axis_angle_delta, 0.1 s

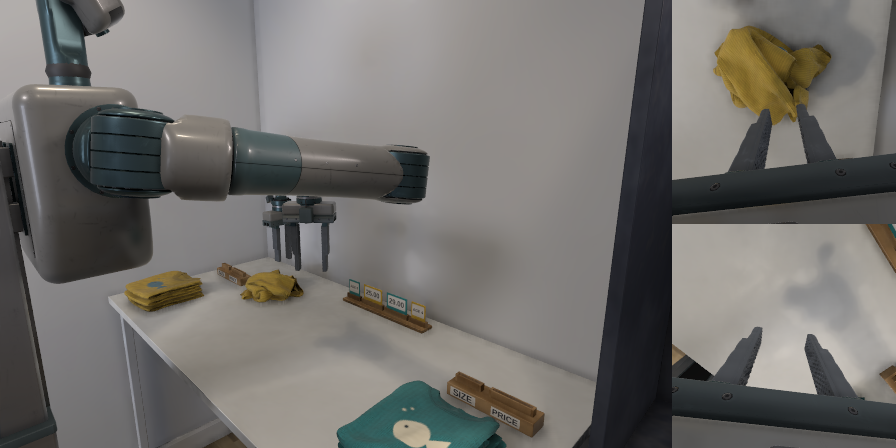R 539 -18 231, 0 -1 -100, 62 -78 1, 60. L 701 348 140, -1 0 -100, 100 4 -1, 36. Base. Camera -114 -859 582, 64 73 -22, 75 -66 -2

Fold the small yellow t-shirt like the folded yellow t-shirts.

right position: -0.9 -1.6 0.4; rotation: -0.03 0.03 -1.00 2.0
left position: 0.6 -0.9 -0.7; rotation: 0.04 -0.03 1.00 9.0
base: 0.0 0.0 0.0
